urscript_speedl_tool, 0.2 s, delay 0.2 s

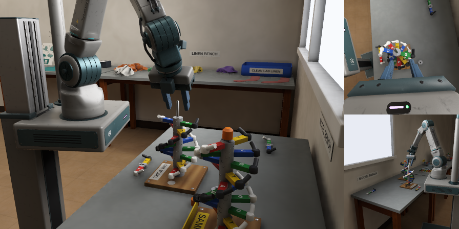R 15 217 844, 17 88 44, 93 -1 -35, 43. Base. Camera 1253, 0 28 96, 100 1 0

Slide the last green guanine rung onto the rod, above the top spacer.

speedl(in_tool([0.127, 0.204, 0.082, 0.11, 0.01, -0.18]), a=5)
rq_move(156)
set_base([0.000, 0.000, 0.00])
